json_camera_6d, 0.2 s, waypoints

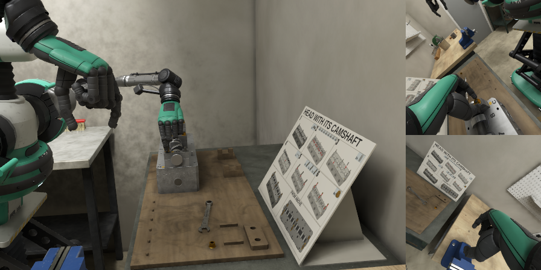R -175 -23 603, 5 97 26, 100 -6 6, 30, tips 15 16 125, 15 78 126, 6 44 74, -10 40 66, -22 39 59. L -110 35 1163, 4 98 22, -2 -22 98, 6, tips 17 -31 125, 16 -59 125, 7 -45 63, -10 -43 56, -22 -42 51. Base. Camera 1341, -5 -97 -26
{"right": {"position": [-0.175, -0.023, 0.603], "rotation": [-0.069, -0.252, 0.965, 0.997, -0.062, 0.055], "gripper": 0.030, "thumb": [0.015, 0.016, 0.125], "index": [0.015, 0.078, 0.126], "middle": [0.006, 0.044, 0.074], "ring": [-0.010, 0.040, 0.066], "little": [-0.022, 0.039, 0.059]}, "left": {"position": [-0.110, 0.035, 1.163], "rotation": [-0.999, 0.047, -0.006, -0.016, -0.217, 0.976], "gripper": 0.006, "thumb": [0.017, -0.031, 0.125], "index": [0.016, -0.059, 0.125], "middle": [0.007, -0.045, 0.063], "ring": [-0.010, -0.043, 0.056], "little": [-0.022, -0.042, 0.051]}, "base": [0.000, 0.000, 0.000]}

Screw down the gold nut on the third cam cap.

{"right": {"position": [-0.175, -0.022, 0.602], "rotation": [-0.069, -0.251, 0.966, 0.997, -0.062, 0.055], "gripper": 0.030, "thumb": [0.015, 0.016, 0.125], "index": [0.015, 0.078, 0.126], "middle": [0.006, 0.044, 0.074], "ring": [-0.010, 0.040, 0.066], "little": [-0.021, 0.039, 0.060]}, "left": {"position": [-0.111, 0.035, 1.163], "rotation": [-0.869, 0.168, -0.465, -0.490, -0.155, 0.858], "gripper": 0.007, "thumb": [0.017, -0.031, 0.125], "index": [0.015, -0.061, 0.125], "middle": [0.006, -0.045, 0.063], "ring": [-0.010, -0.044, 0.055], "little": [-0.022, -0.042, 0.050]}, "base": [0.000, 0.000, 0.000]}
